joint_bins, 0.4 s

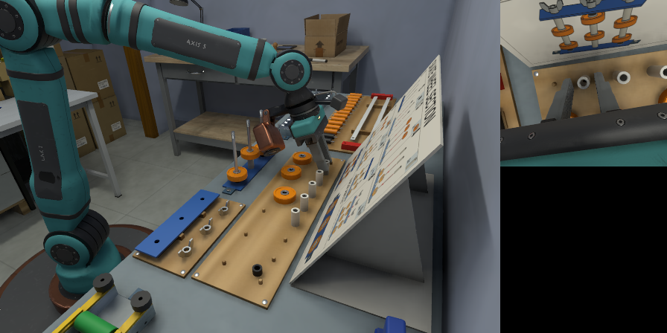R joints -23 4 104 -10 51 -155, 721 245 31, 37 2 -93, 4 -100 0, 31. Camera 869 -404 397, -41 77 -49, 90 43 -6

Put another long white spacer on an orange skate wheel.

128 127 129 128 126 128 17
